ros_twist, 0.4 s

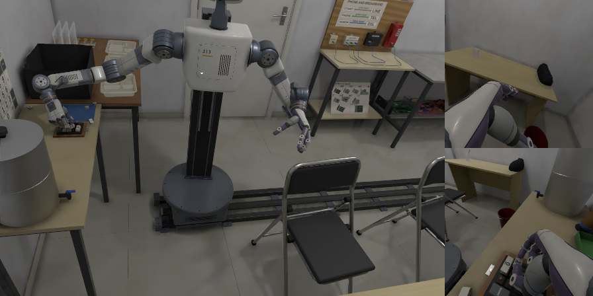R 169 -632 43, -10 48 -87, 98 21 0, 4, tips 18 33 107, 18 59 108, 7 45 63, -10 43 56, -22 42 51. L 495 262 274, 52 -65 -56, -81 -58 -7, 96, tips 15 12 123, 21 -106 124, 4 -106 125, -13 -107 122, -28 -104 102. Base. Camera 1414 -153 955, -77 15 -62, 8 99 13

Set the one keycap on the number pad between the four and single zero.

right_twist: {linear: {x: 0.005, y: 0.005, z: -0.006}, angular: {x: 0.00, y: -0.01, z: 0.13}}
right_gripper: {position: 0.000}
right_thumb: {thumb_x: 0.000, thumb_y: 0.000, thumb_z: 0.000}
right_index: {index_x: 0.000, index_y: 0.000, index_z: 0.000}
right_middle: {middle_x: 0.000, middle_y: 0.000, middle_z: 0.000}
right_ring: {ring_x: 0.000, ring_y: 0.000, ring_z: 0.000}
right_little: {little_x: 0.000, little_y: 0.000, little_z: 0.000}
left_twist: {linear: {x: 0.000, y: 0.000, z: 0.000}, angular: {x: 0.00, y: 0.00, z: 0.00}}
left_gripper: {position: 0.096}
left_thumb: {thumb_x: 0.000, thumb_y: 0.000, thumb_z: 0.000}
left_index: {index_x: 0.000, index_y: 0.000, index_z: 0.000}
left_middle: {middle_x: 0.000, middle_y: 0.000, middle_z: 0.000}
left_ring: {ring_x: 0.000, ring_y: 0.000, ring_z: 0.000}
left_little: {little_x: 0.000, little_y: 0.000, little_z: 0.000}
cmd_vel: {linear: {x: 0.000, y: 0.000}, angular: {z: 0.000}}
